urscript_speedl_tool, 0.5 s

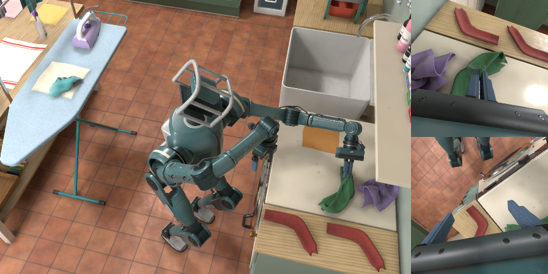R 240 1353 942, 0 100 0, 61 0 79, 110. L 630 1500 955, -11 65 -75, -99 0 14, 5. Base. Camera 2458, 0 79 61, 100 0 0

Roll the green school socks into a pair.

speedl(in_tool([0.000, 0.000, 0.000, 0.00, 0.00, 0.00]), a=5) # right
rq_move(0) # right
speedl(in_tool([-0.121, -0.032, -0.022, 0.02, -0.06, -0.03]), a=5) # left
rq_move(242) # left
set_base([0.000, 0.000, 0.000])
